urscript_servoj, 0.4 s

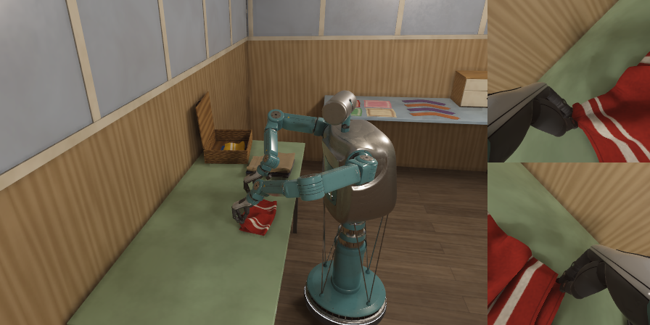R joints 111 21 -122 107 53 -72 115, 535 -105 63, 1 -1 -100, 96 -28 1, 0, tips 12 38 124, 22 48 125, 4 50 125. L joints 105 34 -115 94 57 -44 64, 605 139 63, 1 0 -100, -96 28 -1, 0, tips 14 -39 124, 22 -48 125, 5 -43 122. Torso joints 253. Base. Camera 671 1556 1040, -6 -90 -43, -100 8 -3
servoj([1.9394, 0.3709, -2.1252, 1.8744, 0.9289, -1.2592, 2.0050]) # right
rq_move(255) # right
set_thumb([0.012, 0.038, 0.124]) # right
set_index([0.022, 0.048, 0.125]) # right
set_middle([0.004, 0.050, 0.125]) # right
servoj([1.8359, 0.5894, -2.0149, 1.6341, 0.9942, -0.7628, 1.1127]) # left
rq_move(255) # left
set_thumb([0.014, -0.039, 0.124]) # left
set_index([0.022, -0.048, 0.125]) # left
set_middle([0.005, -0.043, 0.122]) # left
set_torso([0.253])
set_base([0.000, 0.000, 0.0000])

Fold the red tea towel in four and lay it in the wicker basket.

servoj([1.8823, 0.3643, -2.1397, 1.7520, 0.9005, -1.1852, 1.9454]) # right
set_thumb([0.021, 0.077, 0.103]) # right
set_index([0.018, 0.024, 0.111]) # right
set_middle([0.005, 0.037, 0.118]) # right
servoj([1.7911, 0.4950, -2.0367, 1.4595, 1.0555, -0.6924, 1.0447]) # left
set_thumb([0.020, -0.076, 0.104]) # left
set_index([0.018, -0.022, 0.111]) # left
set_middle([0.005, -0.036, 0.118]) # left
set_torso([0.252])
